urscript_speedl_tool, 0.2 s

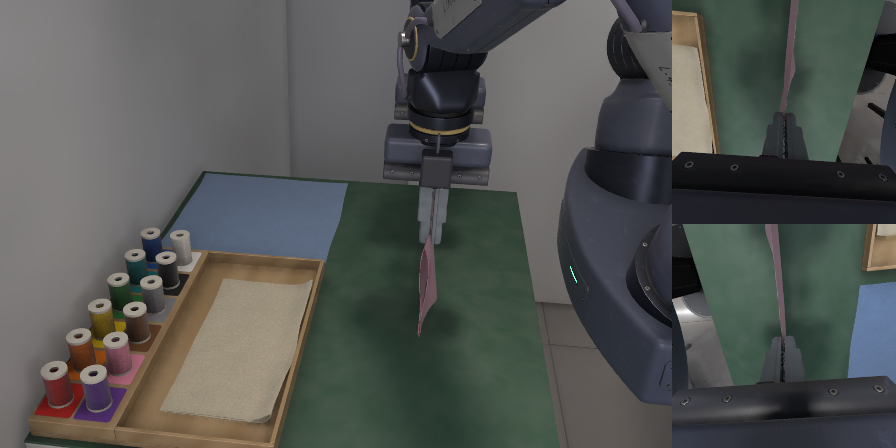R 135 426 887, 0 100 0, -99 0 14, 2. L 111 426 719, 0 100 0, 99 0 -14, 2. Base. Camera 570, 0 50 86, 100 -1 0

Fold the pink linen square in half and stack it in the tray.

speedl(in_tool([0.176, 0.011, -0.004, 0.00, 0.00, 0.00]), a=5) # right
rq_move(255) # right
speedl(in_tool([-0.176, -0.010, -0.003, 0.00, 0.00, 0.00]), a=5) # left
rq_move(255) # left
set_base([0.000, 0.000, 0.00])
